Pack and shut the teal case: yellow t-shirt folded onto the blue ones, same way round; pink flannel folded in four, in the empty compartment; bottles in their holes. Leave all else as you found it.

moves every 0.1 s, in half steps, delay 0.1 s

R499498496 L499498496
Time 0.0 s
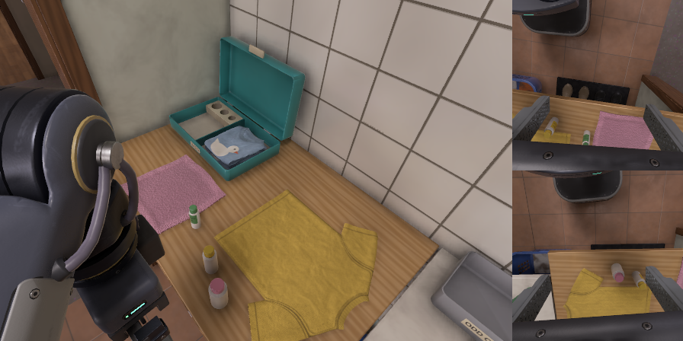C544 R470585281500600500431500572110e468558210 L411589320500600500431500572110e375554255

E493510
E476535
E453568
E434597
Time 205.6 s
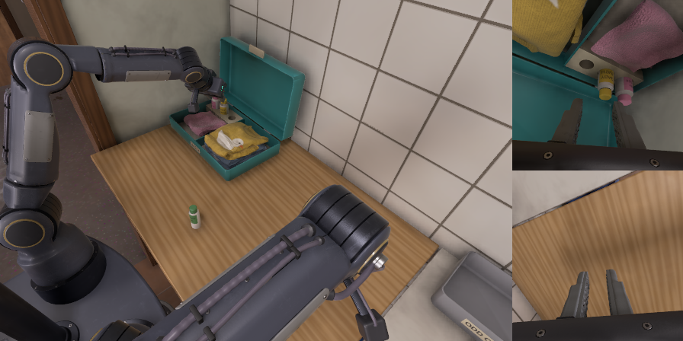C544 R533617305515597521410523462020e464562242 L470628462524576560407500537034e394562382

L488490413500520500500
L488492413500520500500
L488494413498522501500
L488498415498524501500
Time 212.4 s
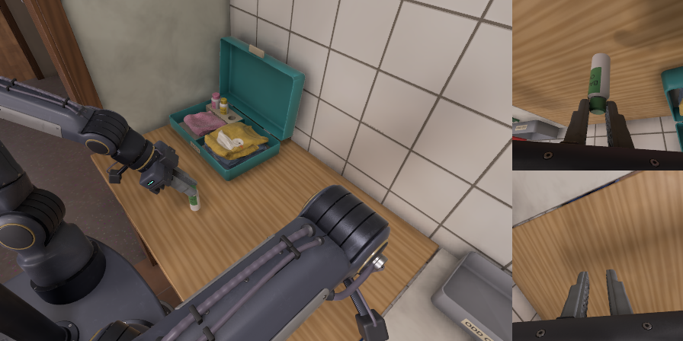C544 R532616305515597521410523462020e464562242 L467632371563577510485500599018e357558367

L503468550499472498500
L506472556499472498500
L505478561500472500500
L505484564500470500500
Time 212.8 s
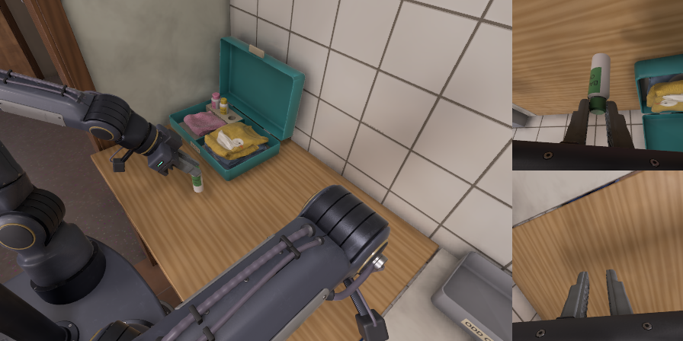C544 R532616305516597521410523462020e464562242 L468625382561576522465501594018e358558368

L507490566500470500500
L508494570503468500500
L508498573503468500500
L509498574500468500500
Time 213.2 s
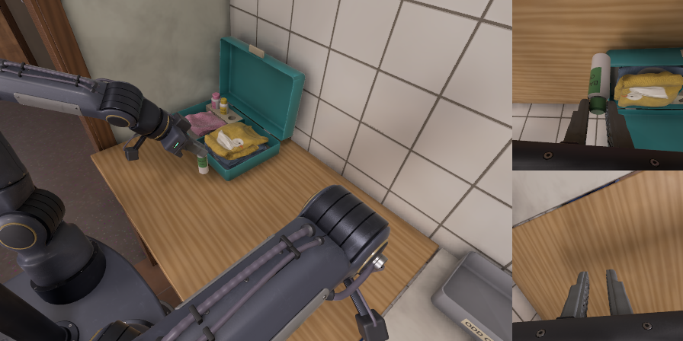C544 R532616305516597521410523462020e464562242 L470623397553576536444500583018e365557369

L507498578500468500500
L508498583502468499500
L508498583502468499500
L511498586500468500500
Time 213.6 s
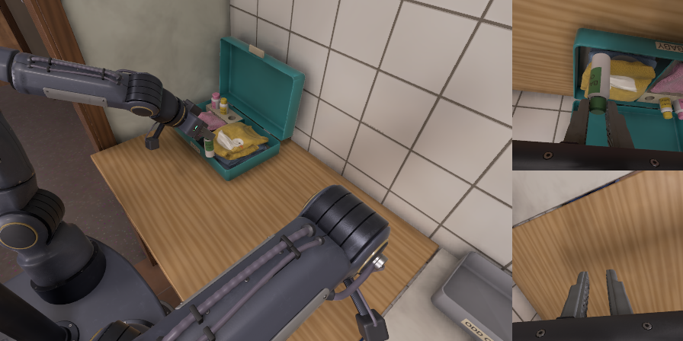C544 R533616305516597521410523462020e464562242 L472623415543577548426500567018e375557372

L509498587500468500500
L508498586502468499500
L508498586502468499500
L507498584502468499500
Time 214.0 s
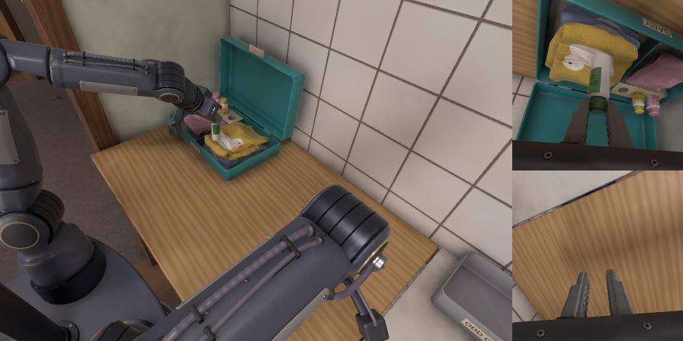C544 R533617305516597521410523462020e464562242 L475623434530577557412500547018e387559377

L508500586502468499500
L509500587502470499500
L509502587500472500500
L508504580499472498500
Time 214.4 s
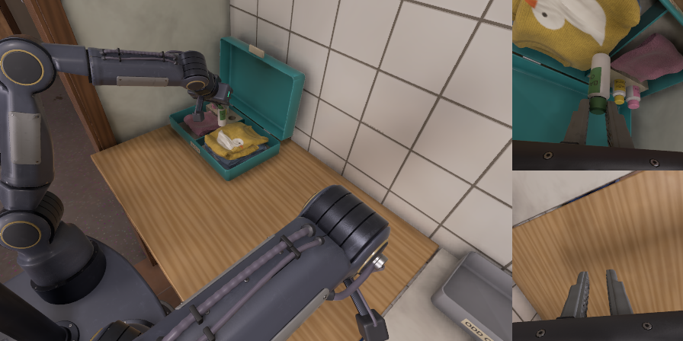C544 R533617305516597521410523462020e464562242 L477624454516577562403500525018e401565383

L507504576502474499500
L506506569502474499500
L506508559502476499500
L505510549502482499500
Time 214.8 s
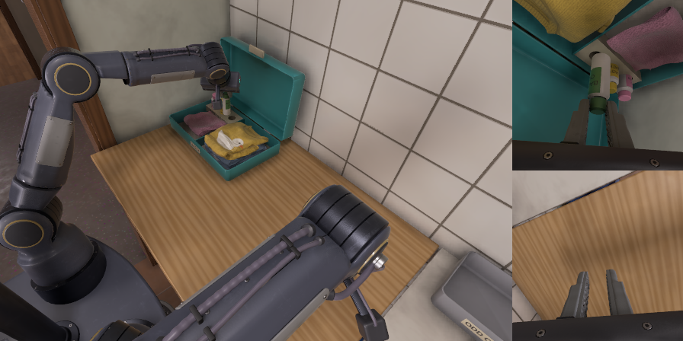C544 R533617305516597521410523462020e464562242 L479625470504577564400501505018e414574389

L506514540502486499500
L503526531
L504538523500498500500
L503542519
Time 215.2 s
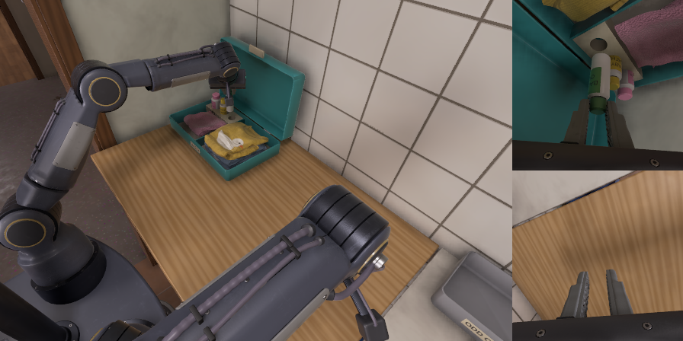C544 R533617305516597521410523462020e464562242 L481631479499577564400501496018e420581393

L502542514
L501526507
hold
hold
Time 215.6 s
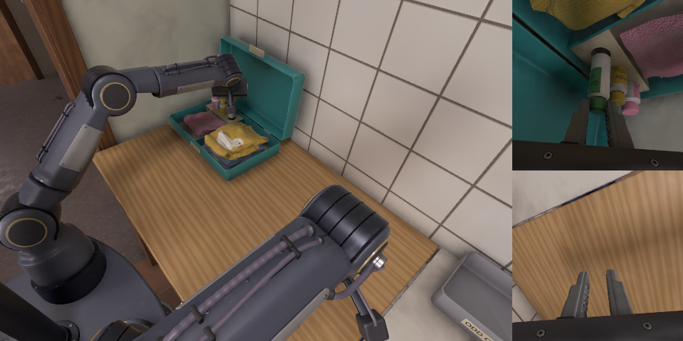C544 R533617305515597521410523462020e464562242 L482638481499577564400501496018e421583395

hold
L499504498
L499508498
L499510498
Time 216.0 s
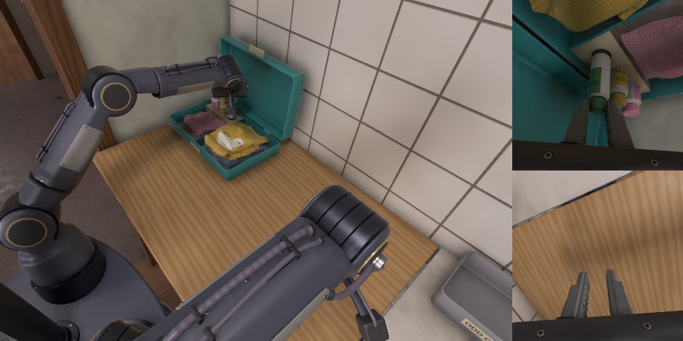C544 R533617305515597521410523462020e464562242 L482639481499577564400501496018e422583395

L497508497
L497506497
L499500498
hold
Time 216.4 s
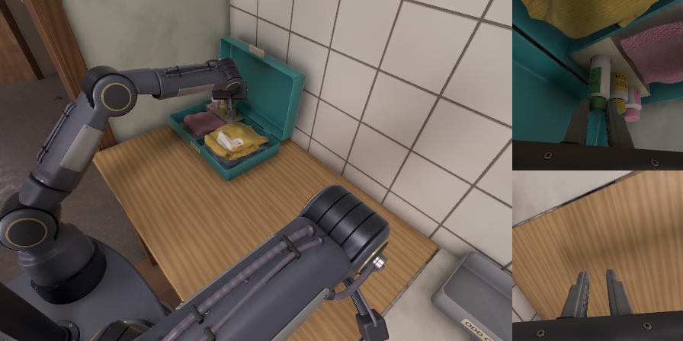C544 R533617305515597521410523462020e464562242 L482640481499577564400501496018e422583395

hold
L497504500
L497510500
L497514500
L497514500
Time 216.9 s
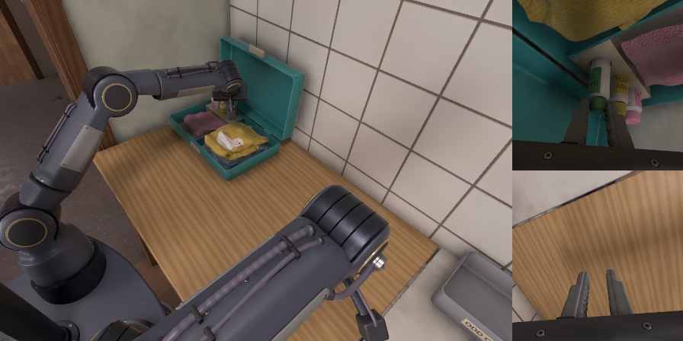C544 R533617305515597521410523462020e464562242 L482642481499577564400502496018e422584395

L497516500
L499516498
L499514498
L497510500
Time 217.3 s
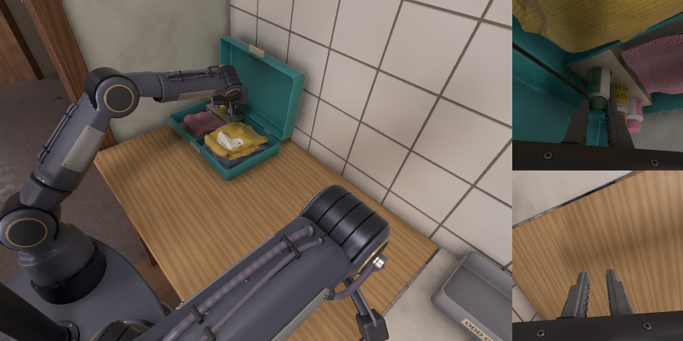C544 R533617305515597521410523462020e464562242 L482646481499577564400501496018e423584395

L497504500
hold
hold
L497500500500500500513
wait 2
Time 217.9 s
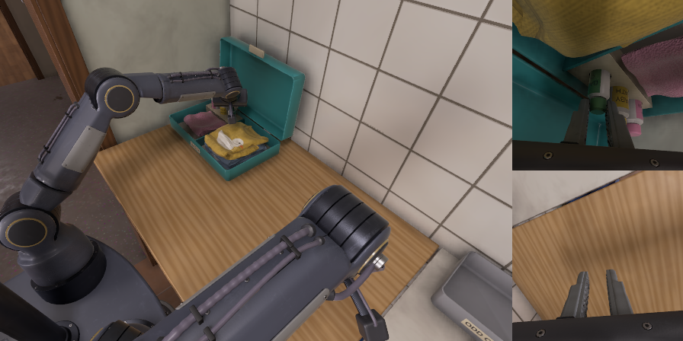C544 R533617305515597521410523462020e464562242 L482647481499576564400502496018e423584395

hold
L499498498
hold
hold
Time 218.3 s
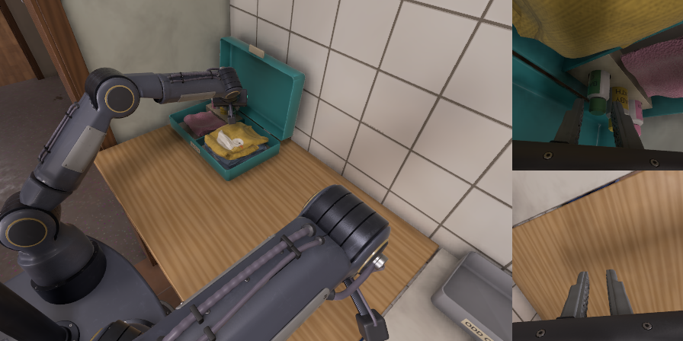C544 R533617305515597521410523462020e464562242 L482647481499577564400501496031e423585395

hold
L499482490500500500540
L500464479500500500540
L499454469500500500540
L498450464500500500540
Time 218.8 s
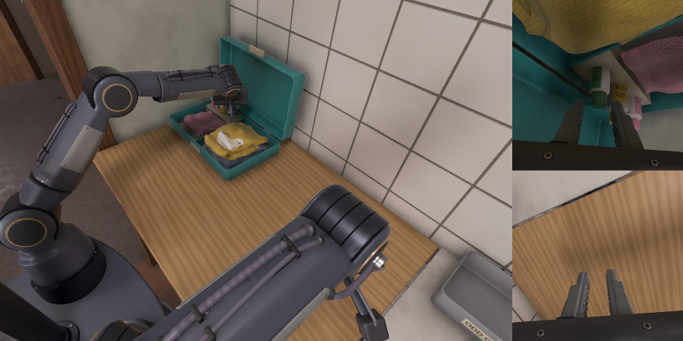C544 R533616305515597521410523462020e464562242 L482642478499577564400501496038e421581392

L495450464502506499540
L493450461503514500532
L486452456506522500500e446454478
L484454453506526500500e438452477
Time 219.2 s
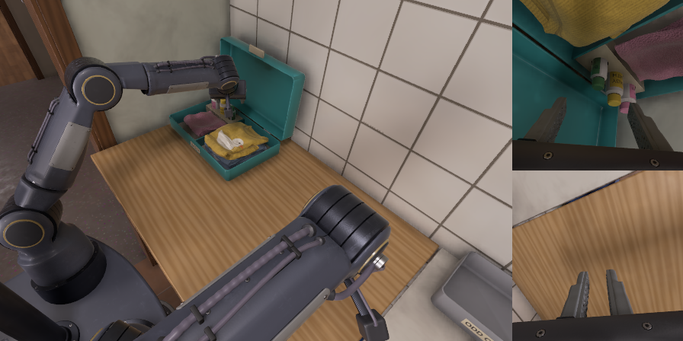C544 R533617305515597521410523462020e464562242 L481631469503575566400501504083e413572387

L482454455507528499500
L485454458507530499500
L489450472507530499500
L496446490507530499500
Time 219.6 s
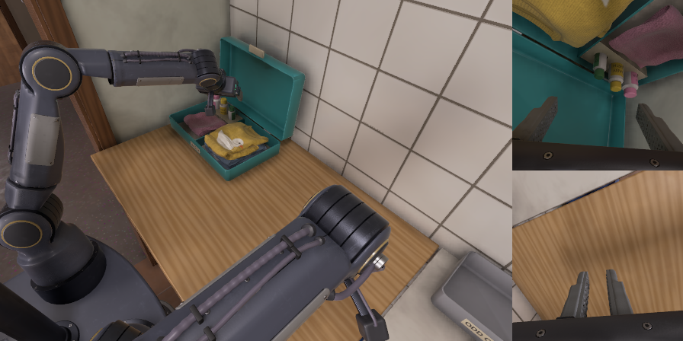C544 R532617305515597521410523462020e464562242 L478621460519571567403501526092e399563382

L503442503509530498500
L505440512507530496500
L509436519508532493500
L511436522508530493500
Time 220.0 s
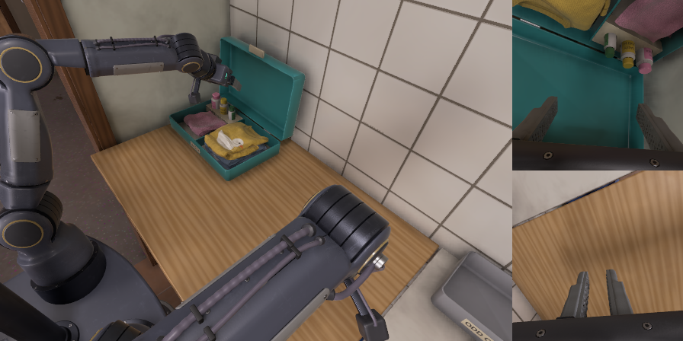C544 R533617305515597521410523462020e464562242 L479608461535567565412500547092e391562383

L517442522507530496500
L521448521507528496500
L527456525506524495500
L532462528505520496500
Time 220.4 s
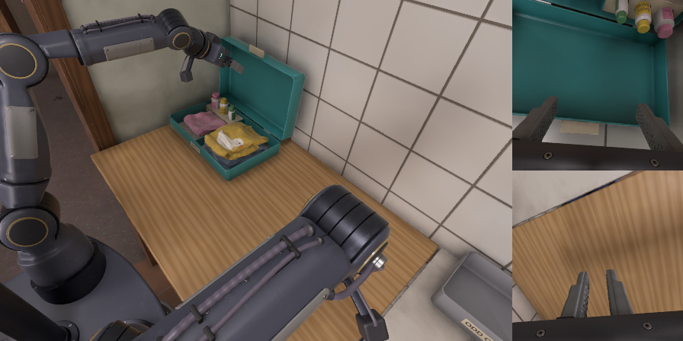C544 R533616305515597521410523462020e464562242 L484596466551562559424500565092e389564388

L537468534503516497500
L543472537503514497500
L543478534503512497500
L536482530503510497500
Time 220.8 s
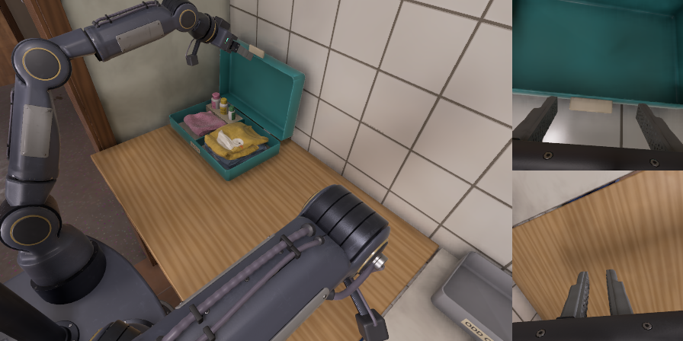C544 R533616305516597521410523462020e464562242 L492590474559560554433500574092e398572396

L520488517
L504494505
hold
hold
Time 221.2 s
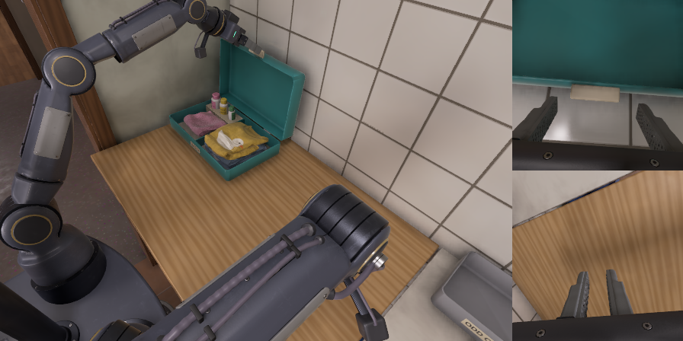C544 R532616305516597521411523462020e464562242 L496588477561559553435500576092e402575398

L507508505
L516516513499502498500
L523520517
L524522519
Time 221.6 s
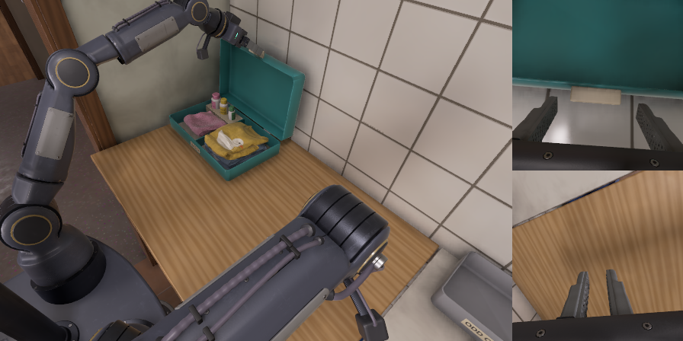C544 R532617305515597521410523462020e464562242 L499590479562559552436501577092e406578401

L522520516
L517516514
L509508508
hold
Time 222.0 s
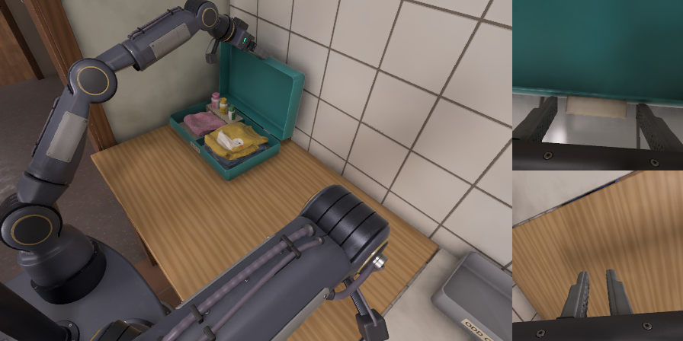C544 R533616305516597521410523462020e464562242 L504595483562559552436501577092e411583403

hold
hold
L499500498500500500497
hold
hold
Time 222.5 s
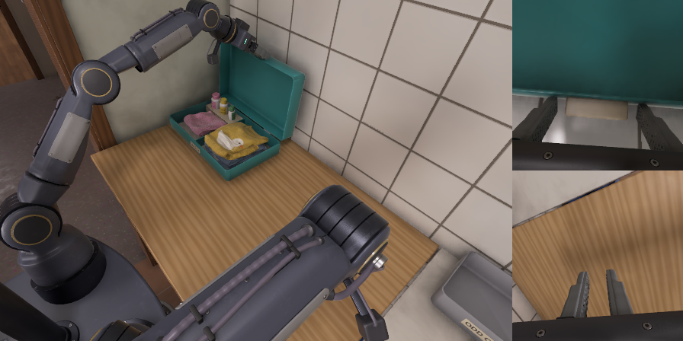C544 R532616305515597521410523462020e464562242 L504595483562559552436500577090e412583402

L496500498500500500497
hold
L497500500500500500497
hold
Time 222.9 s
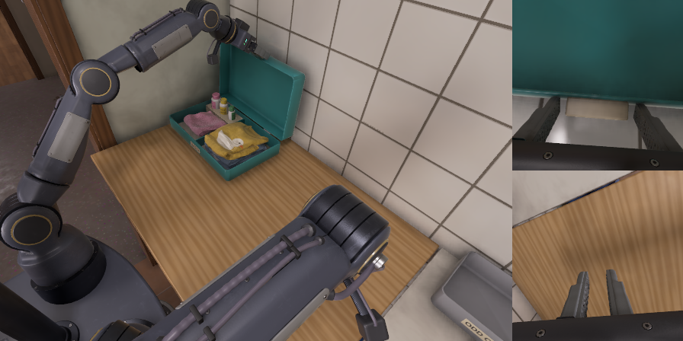C544 R532616305515597521410523462020e464562242 L504595483562559552436500577083e411583402

L499500498500500500497
hold
L497500500500500500497
hold
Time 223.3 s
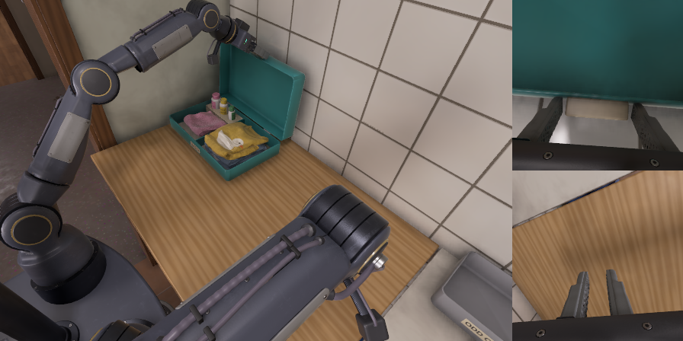C544 R533617305515597521410523462020e464562242 L504595483562558552436500577077e411583402

L497500500500500500497
hold
L497500497500500500497
hold
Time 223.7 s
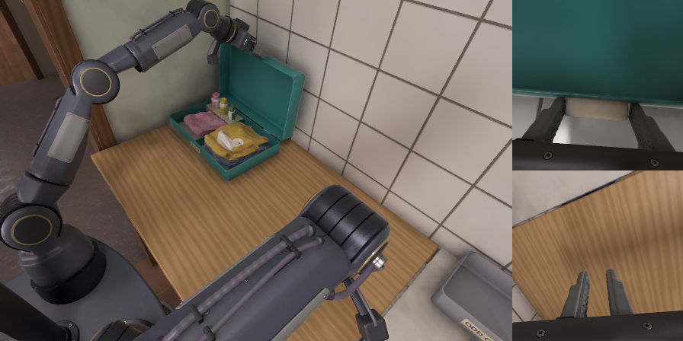C544 R533617305515597521410523462020e464562242 L504595483562558552436500577071e411583402

L497500500498500501497
hold
L497500500500500500497
hold
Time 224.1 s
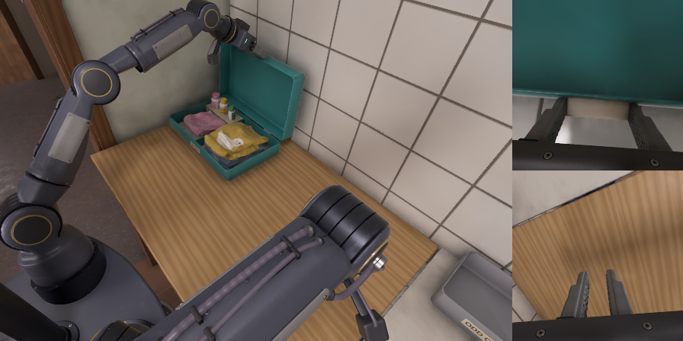C544 R533616305515597521410523462020e464562242 L504595483562559552436500577070e411583402

hold
L487498491
L476496481
L466496473
L463496469
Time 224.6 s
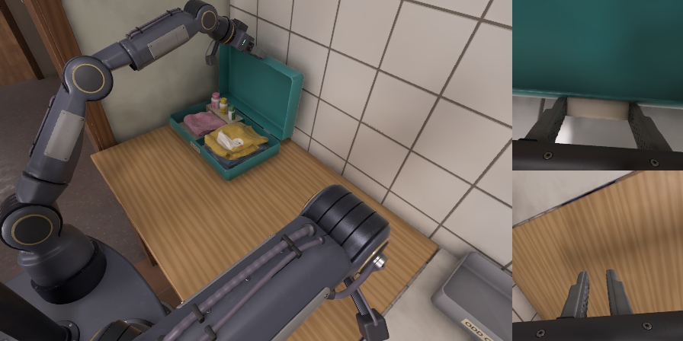C544 R533617305515597521410523462020e464562242 L501594480563558553436500577070e404577400

L457498466
L454500463
L452504460497500503500
L452506460
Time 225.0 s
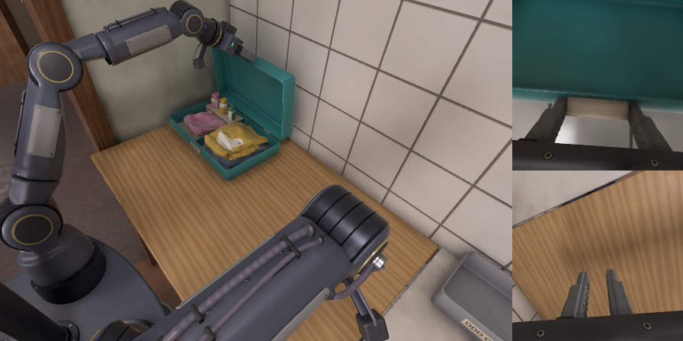C544 R533617305515597521410523462020e464562242 L493595473562558552436500577070e392569395

L453510461497498505500
L452512460495500507500
L454514463495500507500
L456516464497498505500
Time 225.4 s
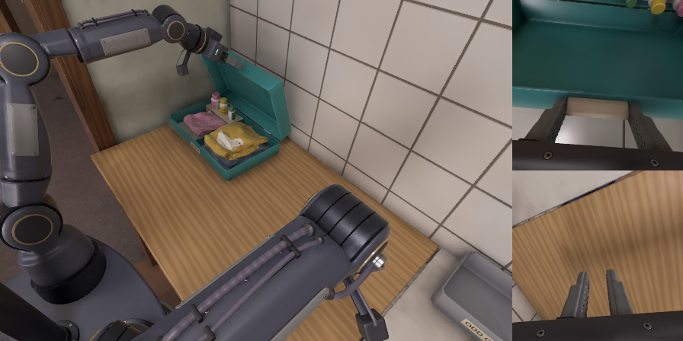C544 R532616305515597521410523462020e464562242 L483598465561561551436500576070e383564388

L461516467497500505500
L464516470495500507500
L471514475
L475512480497500503500
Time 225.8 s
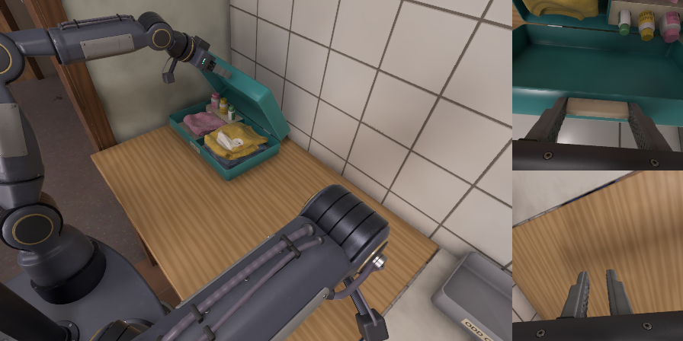C544 R533616305515597521410523462020e464562242 L475602458558565549436500577070e376561384

L484506487
hold
L497496497498498501500
L497496497
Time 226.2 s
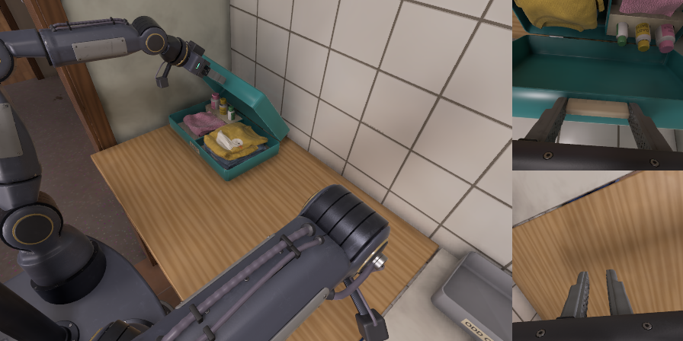C544 R532616305515597521410523462020e464562242 L473604457558565549436500577070e375561383

hold
L495498497
L489504491498500501500
L481510484497500503500
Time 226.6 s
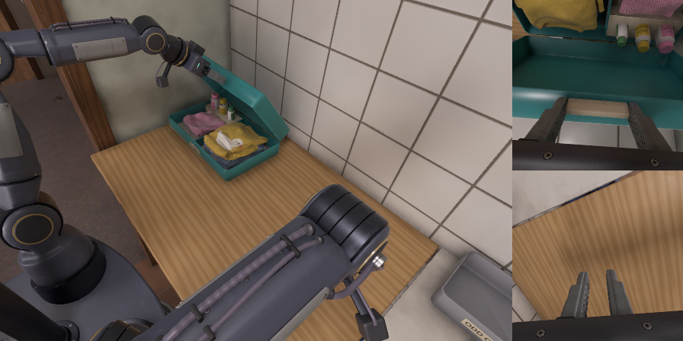C544 R533616305515597521410523462020e464562242 L473604456558566548436500577070e374561383

L475516480497500505500
L471522475497498505500
L469528474495498507500
L466532473495500507500
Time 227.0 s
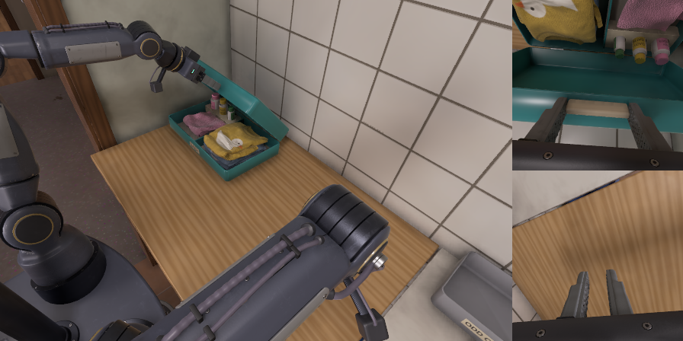C544 R532616305515597521410523462020e464562242 L468608452556568547435500576070e370560380

L466538473494500508500
L466540473494500508500
L468546472494500508500
L469548474494500508500
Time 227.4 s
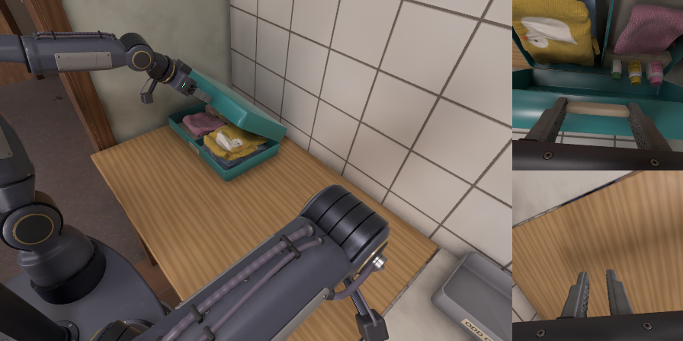C544 R532617305515597521410523462020e464562242 L461617446553573544436500577070e367559377

L472550477492500509500
L473552478492500509500
L475554480492500509500
L479554481492500509500
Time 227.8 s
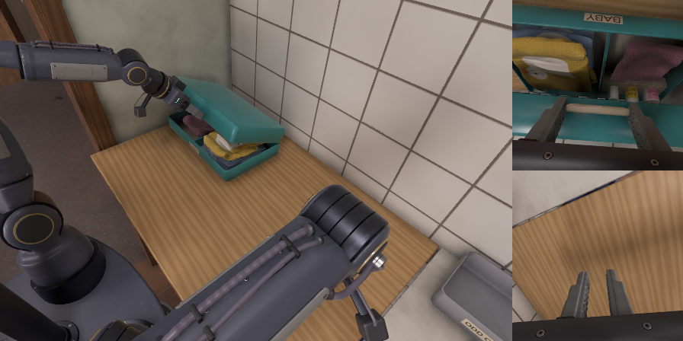C544 R532617305515597521410523462020e464562242 L455629442548578540436500577070e366559376

L481552484492500509500
L485548486494500508500
L488546489494500508500
L491540492495500507500
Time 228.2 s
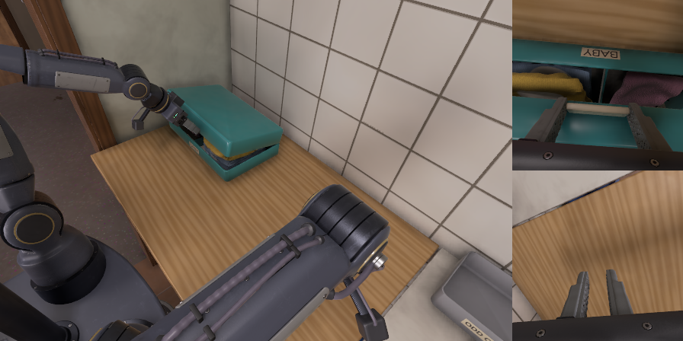C544 R532616305515597521410523462020e464562242 L452640439544582537436500577070e368559378

L492536494495500507500
L493528495495500507500
L496516495
hold
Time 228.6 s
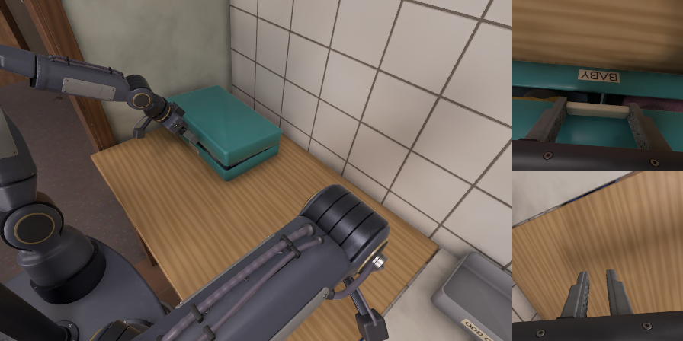C544 R533617305515597521410523462020e464562242 L451647438540585534436500577070e370560381

hold
hold
L499500498
L497504497
L497510497
